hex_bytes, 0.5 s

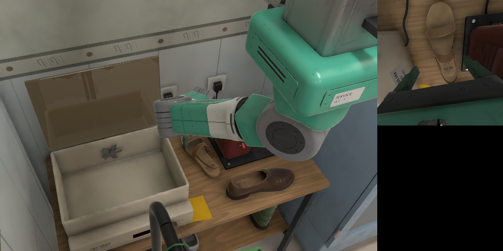R 86 1086 922, 0 100 0, 87 0 49, 110. Camera 1204, 3 74 68, 100 -4 0

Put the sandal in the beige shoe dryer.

83C85DA48800800800000
